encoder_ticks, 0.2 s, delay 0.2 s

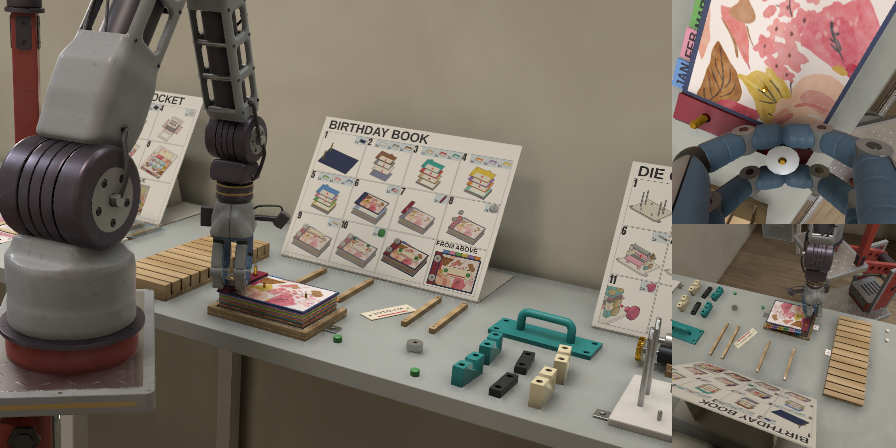R joints -55 28 134 0 18 158, 510 320 44, 0 1 -100, -23 -97 -1, 0, tips 19 -6 130, 18 6 130, -18 6 130, -18 -6 130. Torso joints 403. Base. Camera 376 -1099 557, 20 94 -27, 98 -19 6
1425,2363,3570,2051,2254,3844,0,19,-6,130,18,6,130,-18,6,130,-18,-6,130,403,0,0,2048

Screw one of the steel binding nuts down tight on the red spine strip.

1423,2356,3569,2042,2265,3325,31,19,-23,131,18,24,131,-18,24,131,-18,-24,131,403,0,0,2048
